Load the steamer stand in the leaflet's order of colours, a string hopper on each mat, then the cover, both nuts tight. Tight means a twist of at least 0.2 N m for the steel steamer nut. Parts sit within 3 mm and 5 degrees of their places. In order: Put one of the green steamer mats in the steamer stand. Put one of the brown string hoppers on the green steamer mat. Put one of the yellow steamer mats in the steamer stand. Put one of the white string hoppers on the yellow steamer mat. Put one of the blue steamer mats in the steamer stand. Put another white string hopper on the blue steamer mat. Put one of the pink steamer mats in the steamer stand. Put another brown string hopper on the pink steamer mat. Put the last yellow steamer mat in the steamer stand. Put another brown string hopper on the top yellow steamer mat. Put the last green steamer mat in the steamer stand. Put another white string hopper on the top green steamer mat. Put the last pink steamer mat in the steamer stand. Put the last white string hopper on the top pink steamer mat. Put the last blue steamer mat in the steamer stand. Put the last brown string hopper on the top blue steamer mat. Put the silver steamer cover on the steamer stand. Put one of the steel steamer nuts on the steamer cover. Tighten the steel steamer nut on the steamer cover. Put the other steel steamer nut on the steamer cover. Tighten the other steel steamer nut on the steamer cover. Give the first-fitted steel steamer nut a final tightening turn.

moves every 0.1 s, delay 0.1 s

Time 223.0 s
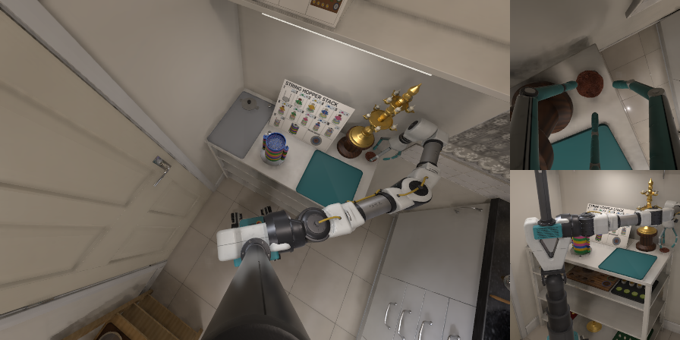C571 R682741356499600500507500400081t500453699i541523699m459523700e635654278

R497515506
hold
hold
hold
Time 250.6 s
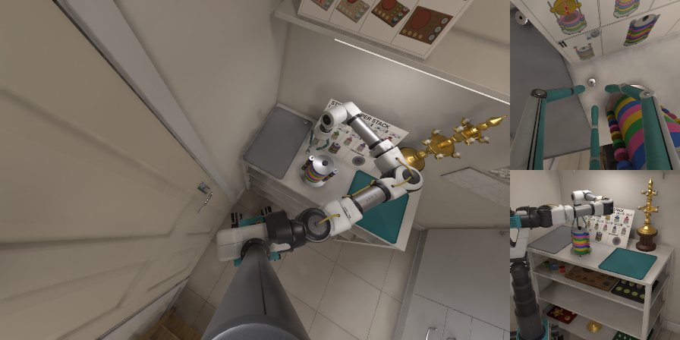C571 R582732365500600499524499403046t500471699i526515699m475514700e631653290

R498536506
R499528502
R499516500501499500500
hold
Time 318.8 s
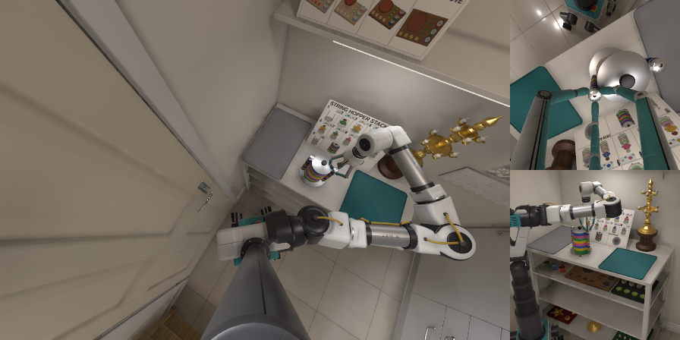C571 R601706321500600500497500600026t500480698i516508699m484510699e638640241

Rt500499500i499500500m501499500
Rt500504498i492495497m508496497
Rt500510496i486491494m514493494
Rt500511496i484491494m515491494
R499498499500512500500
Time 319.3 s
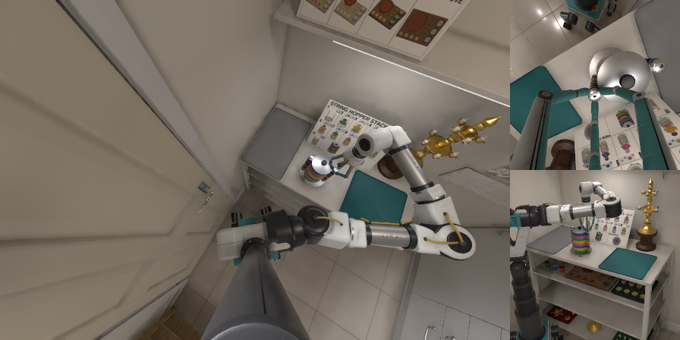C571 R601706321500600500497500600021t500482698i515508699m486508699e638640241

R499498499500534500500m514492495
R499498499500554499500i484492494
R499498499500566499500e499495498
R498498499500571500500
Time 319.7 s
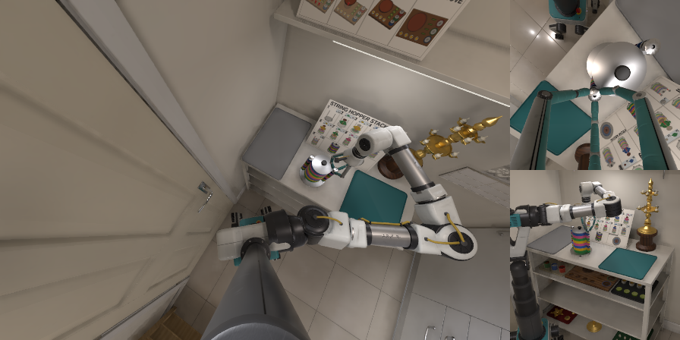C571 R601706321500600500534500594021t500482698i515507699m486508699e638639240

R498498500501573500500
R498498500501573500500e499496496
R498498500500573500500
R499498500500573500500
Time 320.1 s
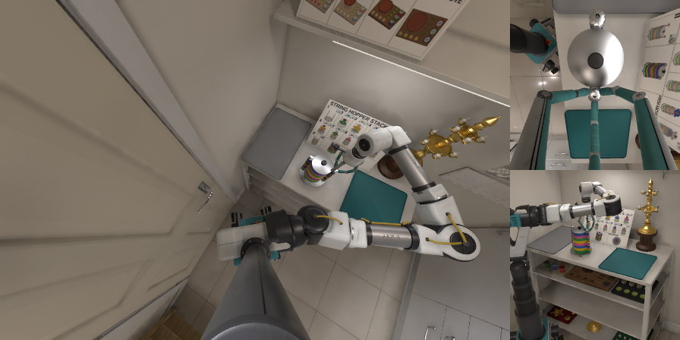C571 R601706321500600500592500540021t500482698i514508699m485507699e638637240

R499498500500573500500i485492494m515493494
R498498500500573500500e499495497
R498498500500573500500
R499498500500574500500
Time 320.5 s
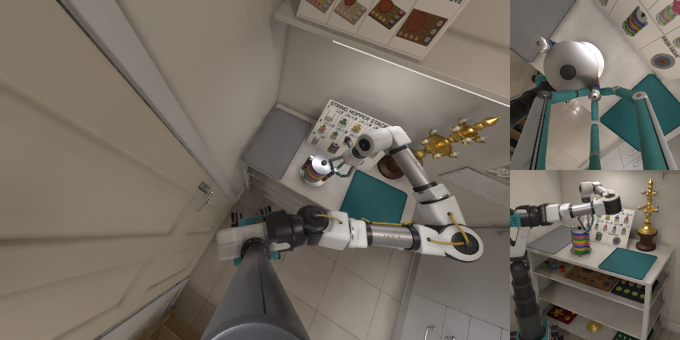C571 R601706321500600500592500461021t500482698i514508699m485508699e638635240

R499498500500574500500
R499498500500574499500e498492499
R499498500500573499500
R499498500500573499500e499495498
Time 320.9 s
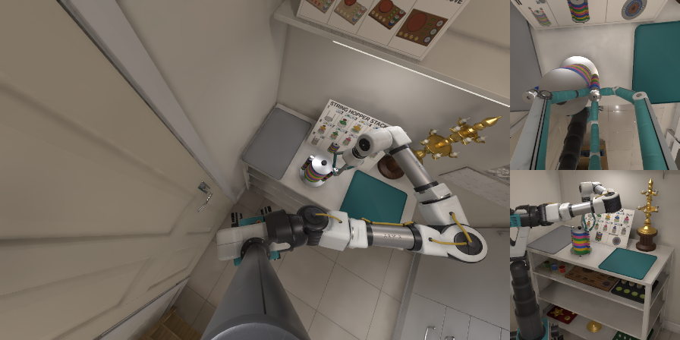C571 R601707321500600500534500406021t500483698i514508699m485508699e637633240

R499497500501573500500
R499497500501573500500
R500497500500573500500
R499498500500573500500e498492498
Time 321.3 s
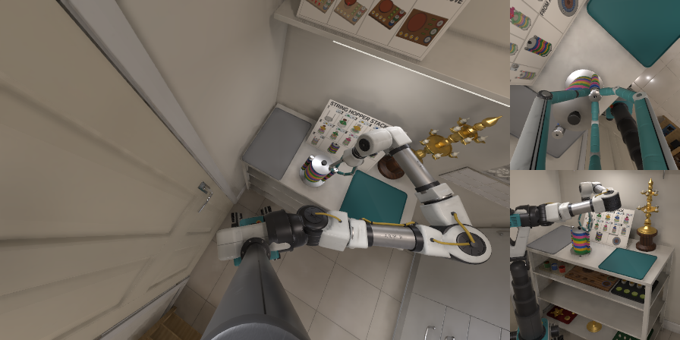C571 R601706321500600500455500411021t500483698i514508699m486508699e637630239

R500498500500574500500
R500497500500574500500
R500497500500574500500
R499497500500573499500e497489499
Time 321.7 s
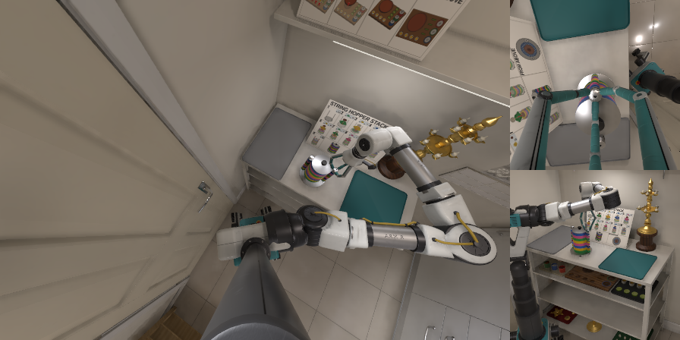C571 R601707321500600500404500472021t500483698i515508699m486509699e636627239

R499497499500573499500t500508498i483491493
R499497499500573500500
R499497499500573500500e496487498
R499497499500561500500
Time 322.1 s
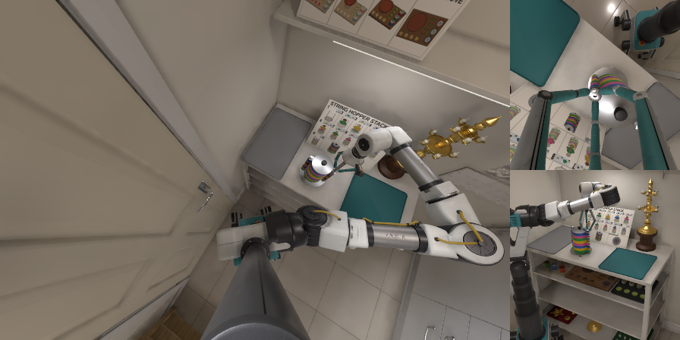C571 R601706321500600500414500551021t500483698i515508699m486509698e635623239

R499497499500540500500
hold
Ri482493493
hold
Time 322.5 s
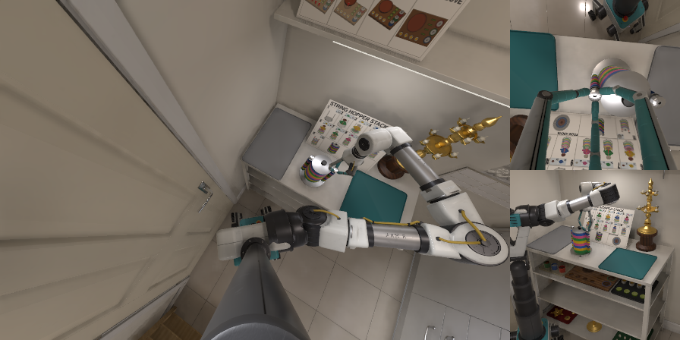C571 R601707321500600500444500583021t500482698i515508699m486508698e634621239

hold
Rt500507498i487495495m510494496
R499498499t500502500i496498499m504498499
Rt500499500i501500500m499500500
Rt500499500i501501500m499501500
Rt500498500i501501500m499501500
hold
R498499499500496500500
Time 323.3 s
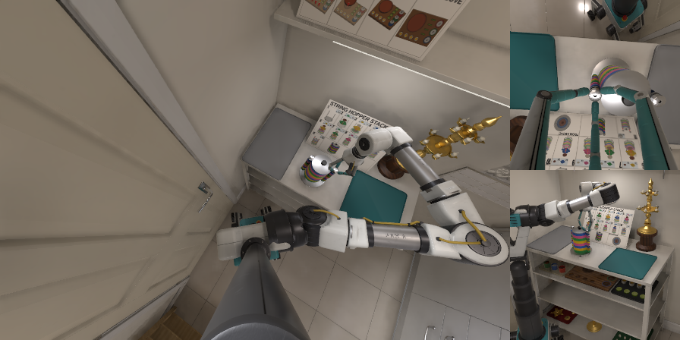C571 R601707321500600500445500583026t500480699i517509699m485509699e634620239

R498499499500477500500t500501500
R499499499500455500500
R499499499500439500500e504514499
R499499500500431500500
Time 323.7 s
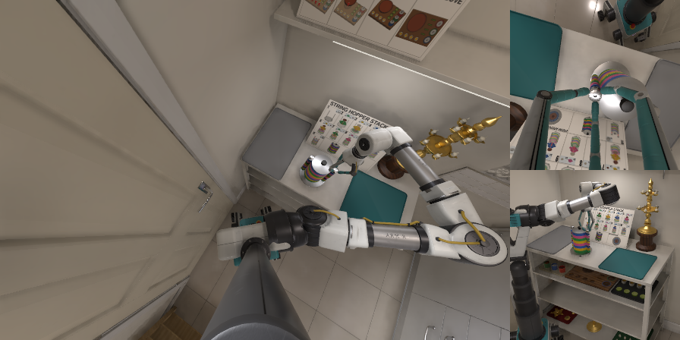C571 R601707321500600500423500564026t500481699i517510699m484510699e634621239

R499499500500428500500
R499499499500427500500
R498499499500427500500m499500500e504513499
R498499499501427500500
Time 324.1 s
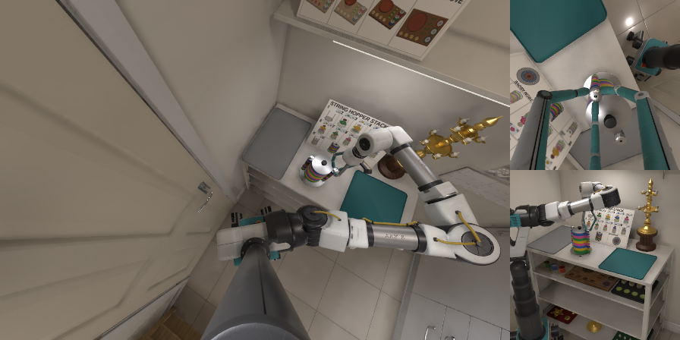C571 R601706321500600500400500500026t500481699i518510699m484510699e635625239

R499499499501427500500
R499499499500427500500t500499500i501501500m499501500
R499498499500427499500t500498500m498501500e503511500
R499498500500427499500
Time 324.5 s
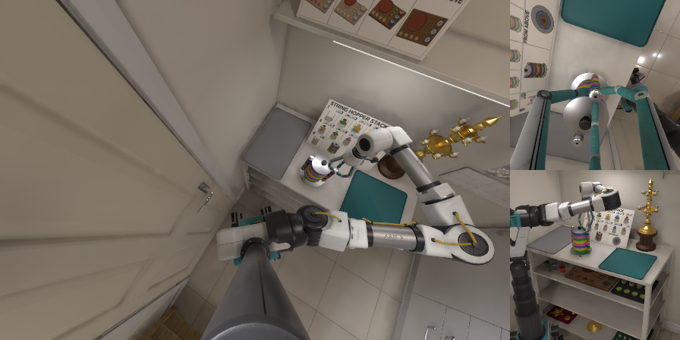C571 R601706321500600500439500421028t500480699i518510699m483510699e636629239

R499499500500427500500i501501500
R498499499500427500500t500499501
R498499499500427500500e501507499
R498499499500427500500m499500500
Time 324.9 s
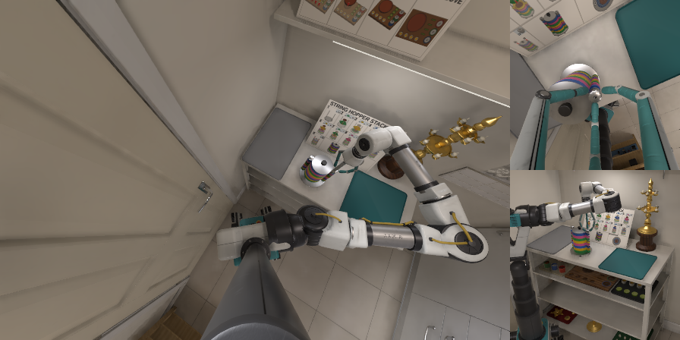C571 R601707321500600500516500401031t500478699i519511699m482511699e637632240

R499499499500427500500
R499498499500427500500e501507499
R499498499500427500500
R499498499500427500500
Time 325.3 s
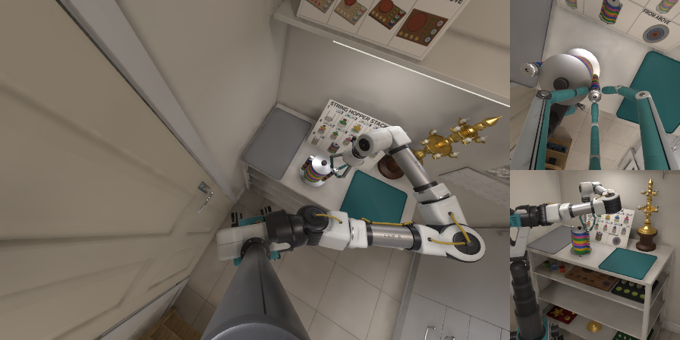C571 R601706321500600500583500444032t500478700i519511699m481511699e637634240

R499499500500427500500e501507500
R499499500500427500500
R499499500500427500500
R499499499500427500500e501507498
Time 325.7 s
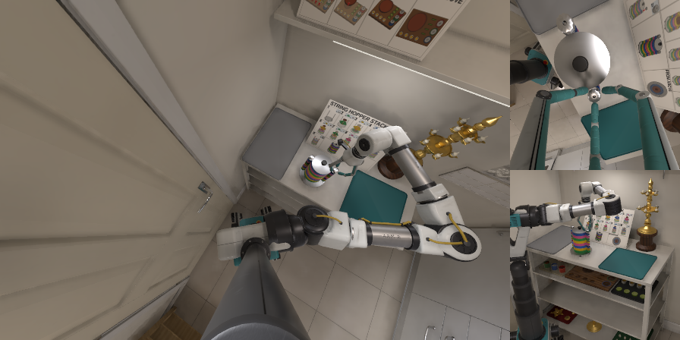C571 R601706321500600500597500522032t500478700i519511699m481511699e638636240

R498499499500427500500
R498499499500427500500
R499498499500427500500
R499498499500431500500e501507498
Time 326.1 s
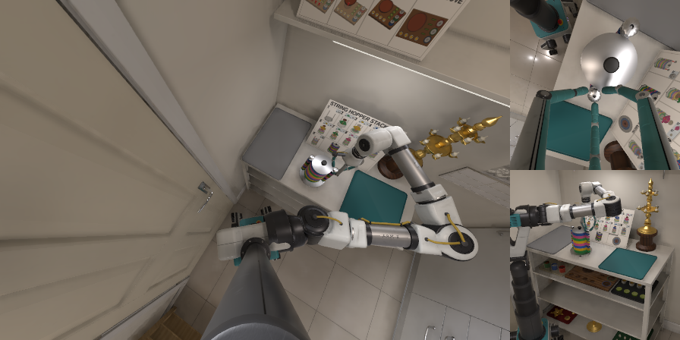C571 R601706321500600500550500586032t500478700i519511699m481511699e638638240

R499499499500449500500
hold
hold
Rt500503500i498499500m502499500
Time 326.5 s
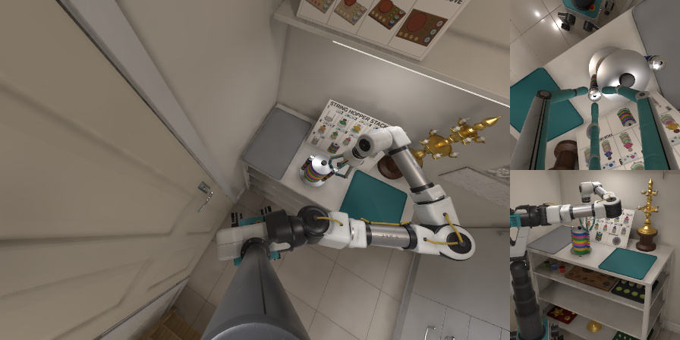C571 R601707321500600500499500600032t500478700i519511699m481511699e638640240

Rt500505500i496498500m504498500
Rt500505500i496498500
Ri497498500m503498500
Rt500504499i496497499m503498499
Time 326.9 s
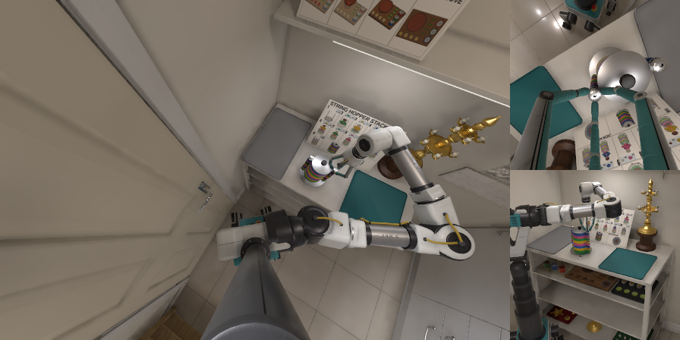C571 R601707321500600500498500600024t500482700i516509700m484509699e639640240

Rt500509497i490494496m509495497
Rt500514495i484490493m515491494
Rt500514495m515491494
R499498500500503500500
R499498500500522500500
R499498500500544500500
R499498499500562500500
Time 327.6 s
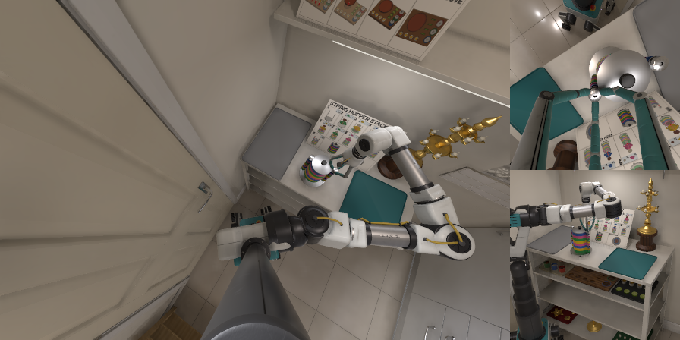C571 R601707321500600500504500600021t500483699i514509699m486509698e638640241

R498498499500570500500
R498498500500572500500e499495498
R498498500500573500500
R499498500500573500500
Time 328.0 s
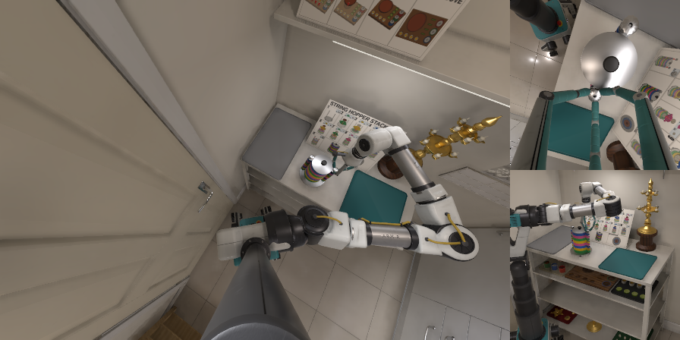C571 R601707321500600500561500579021t500483699i514509699m486509698e638638240

R499498500500573500500e499495496
R499498500500573500500
R499498500500573500500m513490495
R499498500500574499500e499495498
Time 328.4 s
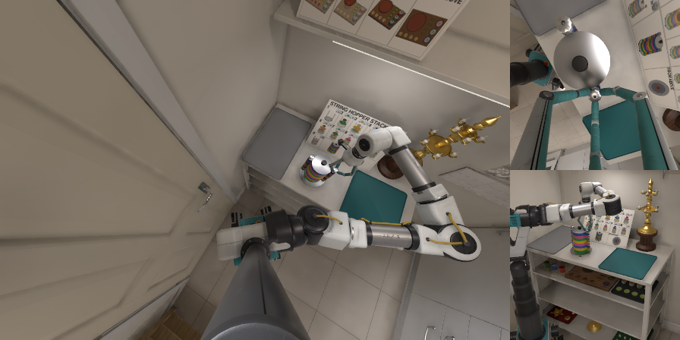C571 R601707321500600500600500500021t500483699i514509699m486509698e638636240

R499498500500574499500
R499498500500573499500
R499498500500573500500
R499498500500573500500e498493497
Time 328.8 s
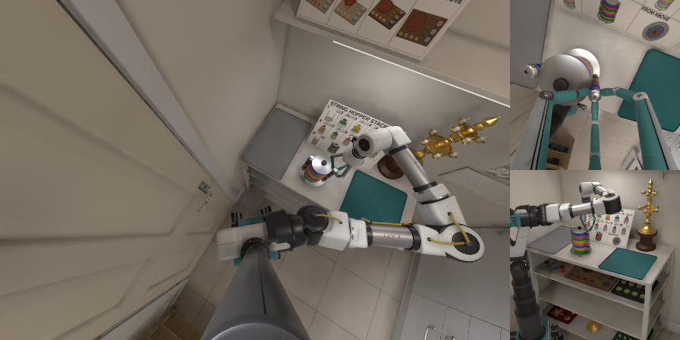C571 R601707321500600500568500427021t500483699i513509699m485508699e637634240

R499497500500573500500
R499497500500573499500i487489495m514489494
R499497500500574499500e498492499
R499498500500574499500
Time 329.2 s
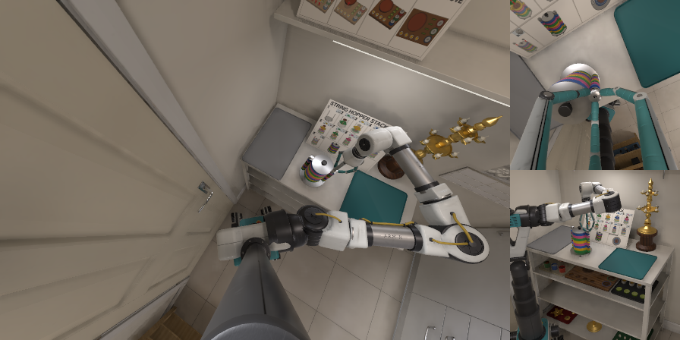C571 R601706321499600500494500400021t500484699i514509699m485509699e637631240

R500498500501574500500
R500498500501573500500e497491497
R500497500500573500500
R500497500500573500500
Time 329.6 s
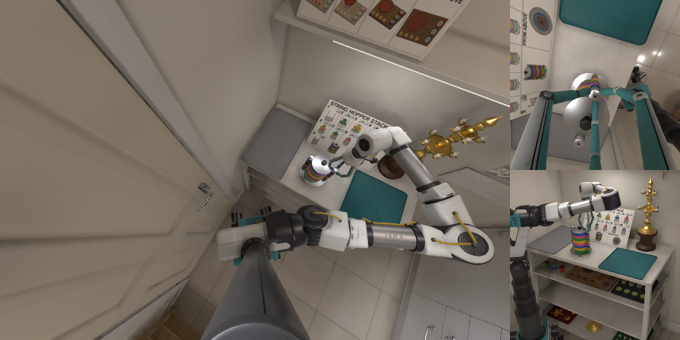C571 R601707321500600500422500437021t500484699i514509699m486509699e636628239

R500497500500573500500t500512496i485489494e497491499
R499498499500573499500
R499498499500573500500
R499497499500574500500
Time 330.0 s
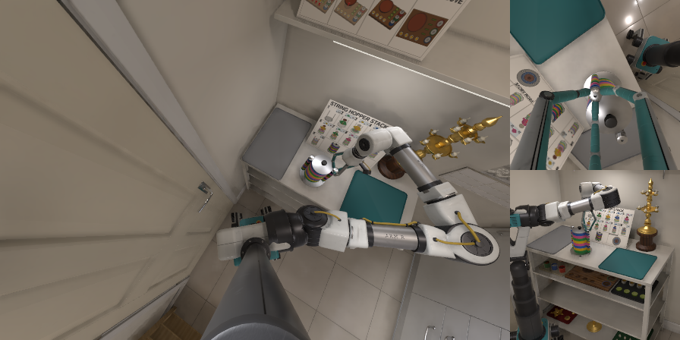C571 R601707321500600500401500513021t500484699i515509699m486509699e636626239

R499497499500570500500e496488498
R499497499500551500500
R499497499500529500500
hold
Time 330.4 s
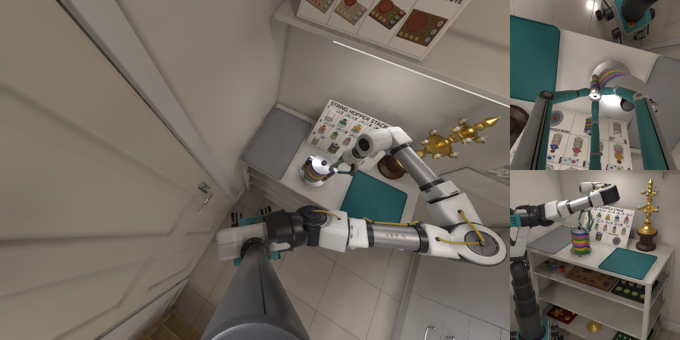C571 R601707321500600500437500578021t500483699i515508699m486508699e634621239

hold
hold
Ri483491493m512489494
Rt500506498i492495497m506494497
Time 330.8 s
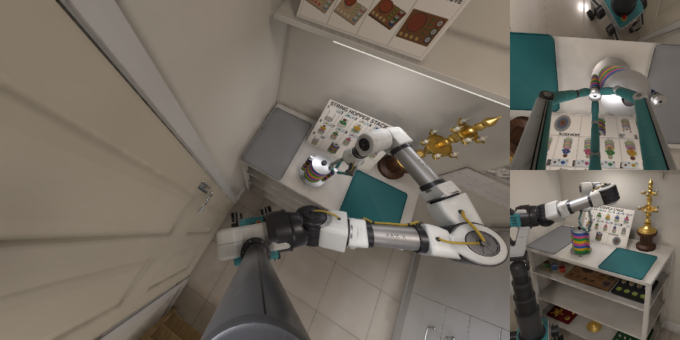C571 R601707321500600500445500584021t500483699i515508699m486508699e634621239

R499498499t500499500i500499500m501500500
Ri501500500m499501500
Rt500499500i501501500m499501500
Rt500498500i501501500m498501500
R498499499t500498500i502501500m498501500
hold
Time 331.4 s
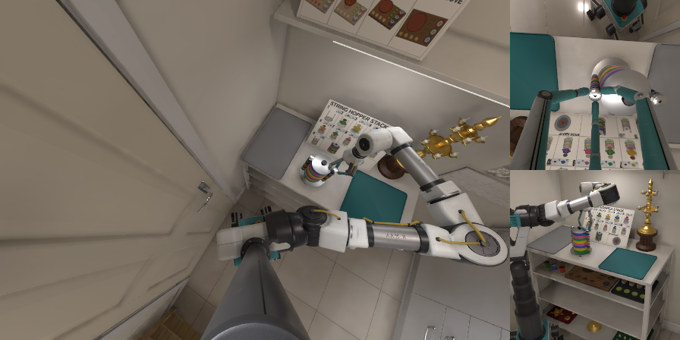C571 R601707321500600500445500584027t500480699i518510700m484510699e634621239

Rt500499500m498500500
R499499499500488500500t500499500m498500500
R499499499500466500500i501501500
R499499499500446500500
R499499500500434500500m499501501e504512499
